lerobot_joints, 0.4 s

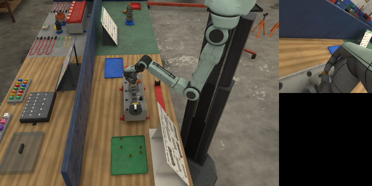R joints 82 2 112 -13 -79 20, 126 -501 203, 0 0 -100, -23 -97 0, 1, tips 22 42 128, 24 69 130, 8 54 76, -14 52 67. Torso joints 838. Base. Camera 1145 248 1247, -62 -41 -67, -56 83 2
{"j1.pos": 81.8, "j2.pos": 2.1, "j3.pos": 112.1, "j4.pos": -13.0, "j5.pos": -79.4, "j6.pos": 20.1, "grip.pos": 0, "thumb_x.pos": 22.3, "thumb_y.pos": 41.8, "thumb_z.pos": 128.0, "index_x.pos": 24.4, "index_y.pos": 68.8, "index_z.pos": 130.4, "middle_x.pos": 8.2, "middle_y.pos": 54.1, "middle_z.pos": 75.6, "ring_x.pos": -13.7, "ring_y.pos": 52.0, "ring_z.pos": 67.1, "t1.pos": 837.8, "forward.pos": 0.0, "left.pos": 0.0, "turn_left.pos": 0.0}

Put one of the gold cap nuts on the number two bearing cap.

{"j1.pos": 80.6, "j2.pos": 0.7, "j3.pos": 112.2, "j4.pos": -15.1, "j5.pos": -76.2, "j6.pos": 21.5, "grip.pos": 0, "thumb_x.pos": 23.2, "thumb_y.pos": 48.1, "thumb_z.pos": 125.7, "index_x.pos": 25.5, "index_y.pos": 62.0, "index_z.pos": 127.1, "middle_x.pos": 8.2, "middle_y.pos": 54.1, "middle_z.pos": 75.5, "ring_x.pos": -13.7, "ring_y.pos": 52.1, "ring_z.pos": 67.1, "t1.pos": 837.8, "forward.pos": -0.1, "left.pos": 0.0, "turn_left.pos": 0.0}
